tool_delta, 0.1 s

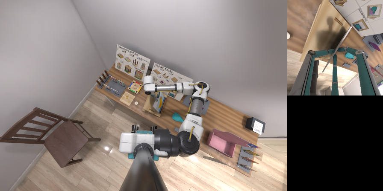R 125 1052 377, 31 94 -14, 87 -34 -35, 12, tips 0 -6 199, 14 7 199, -13 7 200. Base. Camera 1234, 0 93 36, 100 0 0

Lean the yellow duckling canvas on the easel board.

R500472507491500500488t500507497i499495499m501495499 B500500500
